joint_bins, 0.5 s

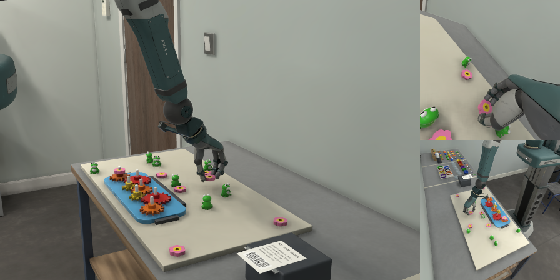R joints -19 73 87 -17 0, 625 215 55, 0 0 -100, 94 33 0, 28, tips 15 26 124, 24 69 125, 6 68 125. Torso joints 857. Base. Camera 212 -945 503, 32 91 -27, 94 -34 0

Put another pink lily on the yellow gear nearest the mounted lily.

108 95 203 85 129 35 128 128 128 128 128 128 128 128 128 128 128 128 128
